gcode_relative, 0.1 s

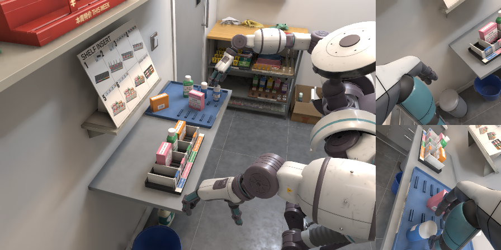R 668 -487 138, 24 -9 -97, 38 92 1, 46, tips 22 25 153, 30 91 154, 5 91 155. L 439 505 262, 0 0 -100, -100 0 0, 119, tips 22 14 152, 30 -130 154, 6 -130 154. Base. Camera 342 1014 972, 26 -75 -61, -95 -33 0

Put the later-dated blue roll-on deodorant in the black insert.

T1 G91 G1 X0.0 Y-0.2 Z-9.1 A0.0 B0.0 C0.0 S44.8
T1 M100 (thumb) 0.3 1.6 0.0
T1 M100 (middle) 1.0 -1.6 0.0
